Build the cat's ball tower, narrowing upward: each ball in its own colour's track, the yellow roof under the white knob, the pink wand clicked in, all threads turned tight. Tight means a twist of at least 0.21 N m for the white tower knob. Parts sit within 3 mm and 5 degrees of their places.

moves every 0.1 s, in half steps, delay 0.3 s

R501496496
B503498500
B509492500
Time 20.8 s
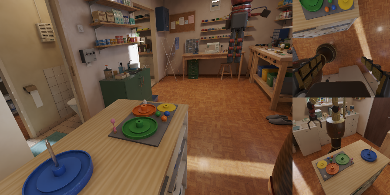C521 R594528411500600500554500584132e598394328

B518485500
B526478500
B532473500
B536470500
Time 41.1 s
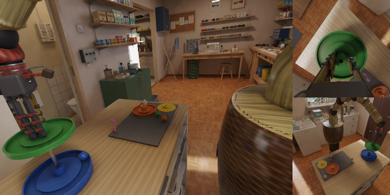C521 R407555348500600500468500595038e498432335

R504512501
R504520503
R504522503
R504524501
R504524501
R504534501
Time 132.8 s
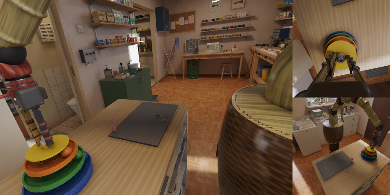C521 R408565349500600500582500443040e496437335

hold
R504466503
R507438507500498500500
R523434531500488502500
R540454557500478500500
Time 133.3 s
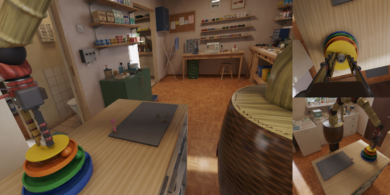C521 R408565349501600500582500442042e496437335

R547478574498470500500
R548500579498466500500
R548516577500466498500
R547520574502466498500
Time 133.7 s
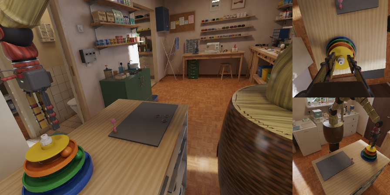C521 R414553357500600500588501452042e502429338

R549522573502466500500
R553524575500466500500
R552528577500466500500
R550532579500464500497
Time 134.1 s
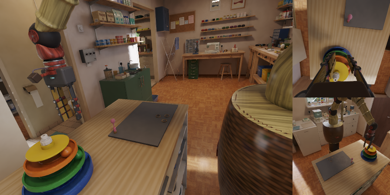C521 R423557374500600500597500476042e506428346

R550536577502464500497
R549538575502466500500
R549538573502468500500
R547538570502468500500
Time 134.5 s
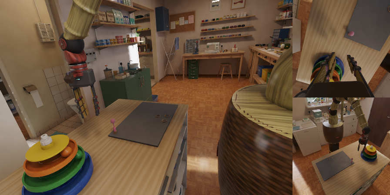C521 R434565391500600499600500503042e509429356

R541534561500472500500
R532530547500480500500
R519524528502490500500
R512518512
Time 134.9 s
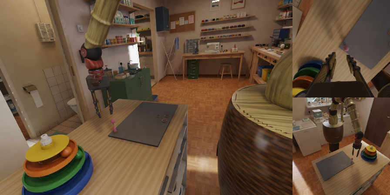C521 R444574407500600500596500527039e512433366

R506508503
hold
hold
hold
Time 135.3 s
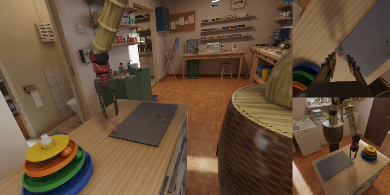C521 R447579412500600500594500534039e512437370

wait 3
Re486508509
hold
R502498500
hold
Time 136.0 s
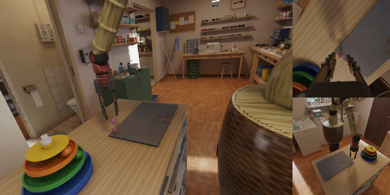C521 R447579412500600500594500534039e512438370

hold
R504514499
R503532496
R503536496
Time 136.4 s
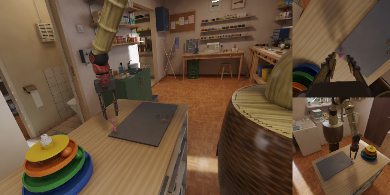C521 R447580412500600500594500534039e511437371

R502524500500500500474
R504516501
R504512499
R504506499
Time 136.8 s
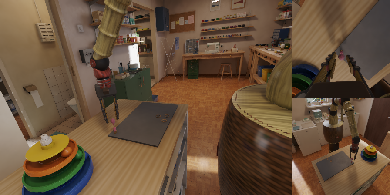C521 R447585412500600500594500534039e510441372

hold
hold
hold
hold
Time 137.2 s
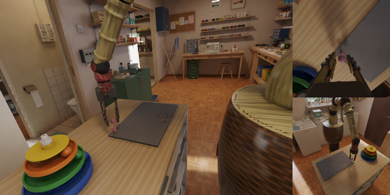C521 R447589412500600500594500534037e509443372

hold
R502468500
R497440493500498500500
R487420475500492500500
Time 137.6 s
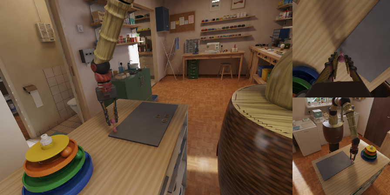C521 R447589412500600500594500534023e509443372

R475418452500486500500
R465418438500480500500
R458424433500476500500
R456430430498472498500
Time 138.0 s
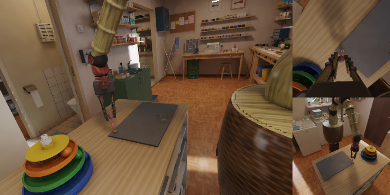C521 R445579409500600500593500536023e511436369

R457432428498472498500
R457434428498472500500
R457436426498472502500
R458438425498472502500
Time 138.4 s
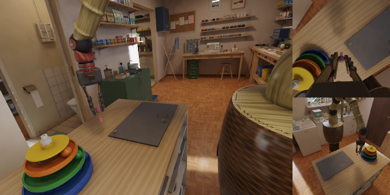C521 R436563395500600501585500552023e511428358

R456440422500472500500
R454444422500470500500
R452446421498470500500
R453454419498470500500
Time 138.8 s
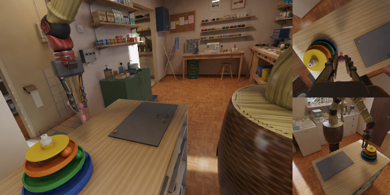C521 R426549379500600500573500569023e510422349

R453464419498470500500
R461484429500474500500
R468500445500482502500
R485516471498490502500
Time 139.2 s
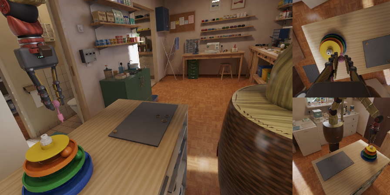C521 R415538361500600501555499583023e507421339

R498518491
R504512501
hold
hold
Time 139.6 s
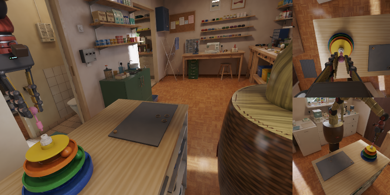C521 R408538348501600501542499591023e503425334

hold
hold
hold
hold
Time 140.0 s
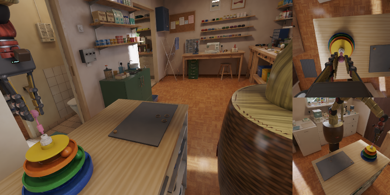C521 R408540349500600500542500591023e503425334

hold
hold
R504500503
R504504503
R504506503
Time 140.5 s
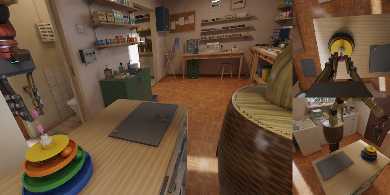C521 R408540348500600500542500591023e502425334

R504504501
R504504501
R504504501
R504506503
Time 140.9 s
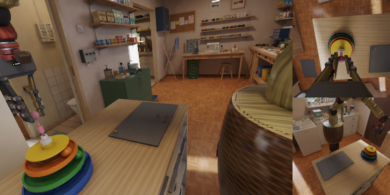C521 R408542349500600500542500591023e502426334

R504506503
hold
hold
hold
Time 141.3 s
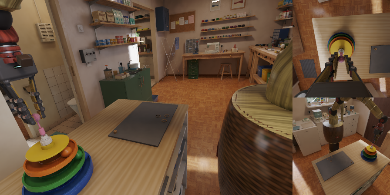C521 R408544349500600500542500591023e502427335

R504502501
R504508501
R504510501
R504514501
R504518501
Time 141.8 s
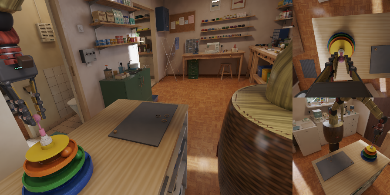C521 R408545349500600499542500591023e501427335

R504522501
R504524503
R504526503
R504528503
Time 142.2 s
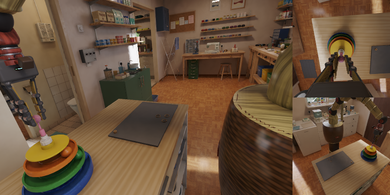C521 R408545349500600500542500591023e501428335

hold
R504528501502500500500
hold
hold
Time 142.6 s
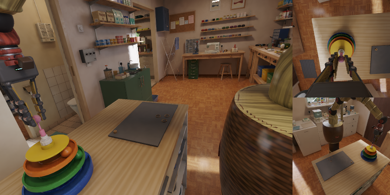C521 R408545349500600500542500591023e500429335

R506516503
R506506503
R506500503
R506494503
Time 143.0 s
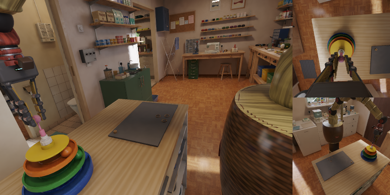C521 R408545349500600500542500591023e500429335

hold
hold
R504492503
hold
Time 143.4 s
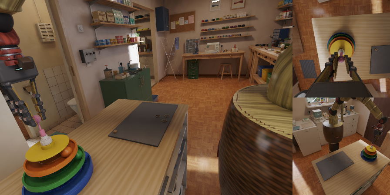C521 R408545349500600500542500591023e501428335

hold
R504494503
R504496503500500500523
hold
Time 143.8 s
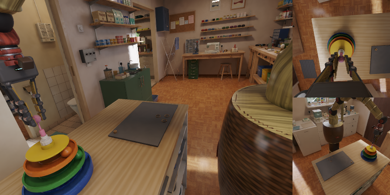C521 R408545349500600500542500591023e501427335

R504498503
hold
hold
hold
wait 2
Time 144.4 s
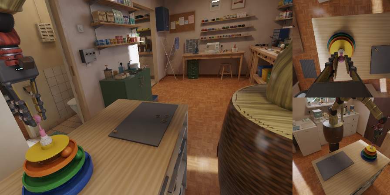C521 R408545349500600500542500591023e501427335

hold
hold
hold
hold
hold
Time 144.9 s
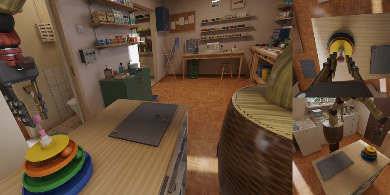C521 R408545349500600500542500591035e501428335

hold
R504496501
hold
hold
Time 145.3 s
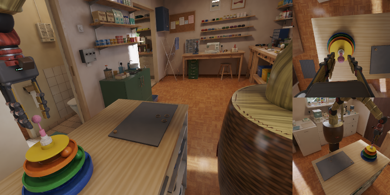C521 R408545349500600500542500591046e501427335

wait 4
R506464501
R513434498500500500503
R536420495
R565430490500500500520
R584446486
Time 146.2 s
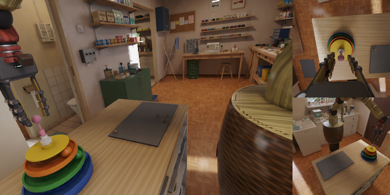C521 R408541349500600500542500591046e502426335

R591464485500500500520
R582484485
R565496490
R544506494
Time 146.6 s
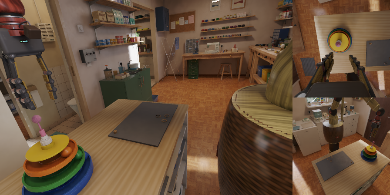C521 R422528346499600500542500591061e515413332

R527508497
R515504499
hold
hold
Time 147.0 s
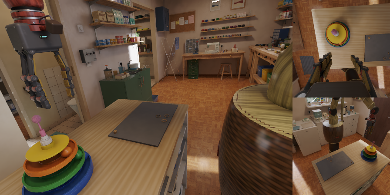C521 R434528344499600500542500591070e524405331

hold
hold
hold
hold
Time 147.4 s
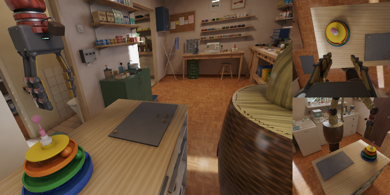C521 R435529344500600500542500591070e525405331

hold
hold
hold
hold
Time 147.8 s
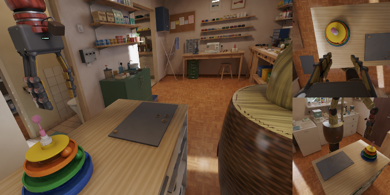C521 R435529344500600500542500591069e525405331

hold
hold
hold
hold
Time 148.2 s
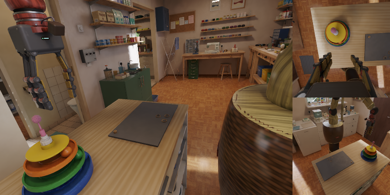C521 R435529344500600500542500591069e525405331

done
